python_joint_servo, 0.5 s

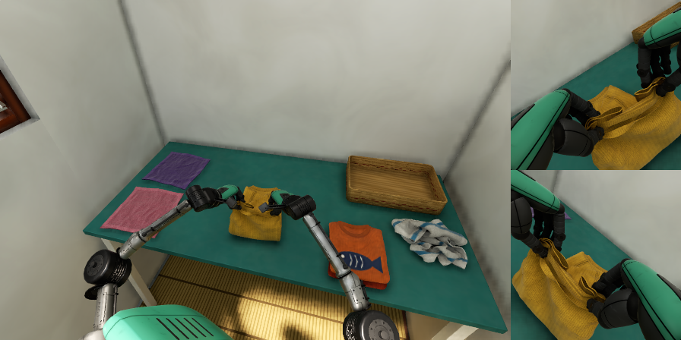R joints 122 25 -69 73 81 -65 25, 723 -6 952, 9 27 -96, 88 43 20, 0, tips 17 44 122, 21 60 127, 3 57 126, -13 50 122, -28 51 109. L joints 122 41 -69 89 69 -72 47, 710 119 954, 19 -23 -95, -97 8 -21, 0, tips 17 -48 121, 23 -60 126, 3 -58 125, -13 -52 121, -28 -54 109. Torso joints 53. Base. Camera 115 -161 1651, 74 26 -62, 30 -95 -4
right.servo_j([2.130, 0.438, -1.211, 1.266, 1.406, -1.141, 0.444])
right.gripper.move(0.000)
right.move_thumb(0.017, 0.044, 0.122)
right.move_index(0.021, 0.060, 0.127)
right.move_middle(0.003, 0.057, 0.126)
right.move_ring(-0.013, 0.050, 0.122)
right.move_little(-0.028, 0.051, 0.109)
left.servo_j([2.124, 0.724, -1.210, 1.561, 1.209, -1.249, 0.818])
left.gripper.move(0.000)
left.move_thumb(0.017, -0.048, 0.121)
left.move_index(0.023, -0.060, 0.126)
left.move_middle(0.003, -0.058, 0.125)
left.move_ring(-0.013, -0.052, 0.121)
left.move_little(-0.028, -0.054, 0.109)
torso.move(0.053)
base.move(0.000, 0.000, 0.000)

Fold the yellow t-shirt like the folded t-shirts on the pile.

right.servo_j([2.131, 0.436, -1.212, 1.263, 1.406, -1.142, 0.443])
right.move_thumb(0.021, 0.078, 0.102)
right.move_index(0.020, 0.031, 0.114)
right.move_middle(0.004, 0.044, 0.119)
right.move_ring(-0.013, 0.050, 0.121)
left.servo_j([2.123, 0.724, -1.210, 1.559, 1.211, -1.249, 0.816])
left.move_thumb(0.020, -0.078, 0.103)
left.move_index(0.019, -0.034, 0.114)
left.move_middle(0.004, -0.047, 0.120)
left.move_ring(-0.013, -0.053, 0.121)
base.move(0.068, 0.012, 0.000)
